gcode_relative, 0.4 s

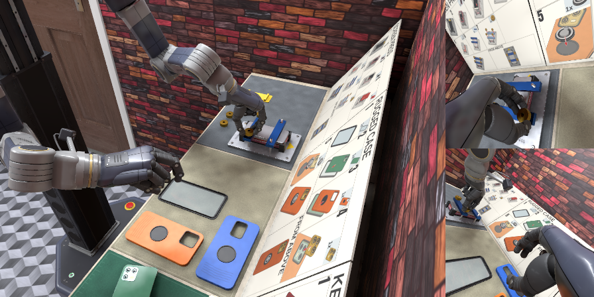R 436 -140 143, 39 35 -85, 63 56 53, 37, tips 15 20 125, 24 73 125, 6 73 125, -10 40 66, -21 39 59. L 495 171 70, -1 0 -100, -78 -63 0, 17, tips 16 -30 124, 23 -63 125, 5 -61 124, -10 -40 61, -21 -40 55. Base. Camera 755 -508 635, -34 67 -66, 91 42 -3

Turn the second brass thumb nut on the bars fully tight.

T1 G91 G1 X-0.1 Y0.4 Z0.1 A0.0 B0.0 C0.0 S37.1
T2 G91 G1 X0.5 Y-0.5 Z-0.6 A-0.3 B-0.1 C-42.5 S2.4
T2 M100 (thumb) -1.8 6.5 2.6
T2 M100 (index) 0.5 -2.3 1.0
T2 M100 (middle) 0.0 -2.7 1.4
T2 M100 (ring) 0.2 -0.4 -2.7
T2 M100 (little) -0.6 -1.0 -2.6
